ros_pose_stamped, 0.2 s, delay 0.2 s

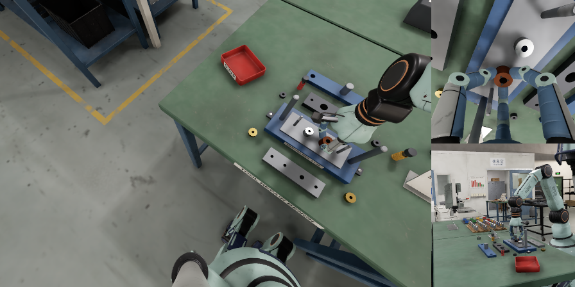R 379 114 47, 0 0 -100, 100 1 0, 24, tips 0 -20 146, 17 10 146, -18 10 145. Base. Camera 25 245 534, 28 23 -93, 62 -78 0
pose: {position: {x: 0.3791, y: 0.1145, z: 0.0470}, orientation: {x: -0.703, y: -0.711, z: 0.000, w: 0.001}}
gripper: {position: 0.0239}
thumb: {thumb_x: 0.0000, thumb_y: -0.0198, thumb_z: 0.1463}
index: {index_x: 0.0168, index_y: 0.0097, index_z: 0.1457}
middle: {middle_x: -0.0178, middle_y: 0.0103, middle_z: 0.1455}
base: {forward: 0.0000, left: 0.0000, turn_left: 0.000}

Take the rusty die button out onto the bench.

pose: {position: {x: 0.3791, y: 0.1145, z: 0.0550}, orientation: {x: -0.703, y: -0.711, z: 0.000, w: 0.001}}
gripper: {position: 0.0088}
thumb: {thumb_x: 0.0000, thumb_y: -0.0102, thumb_z: 0.1424}
index: {index_x: 0.0061, index_y: 0.0034, index_z: 0.1402}
middle: {middle_x: -0.0078, middle_y: 0.0050, middle_z: 0.1406}
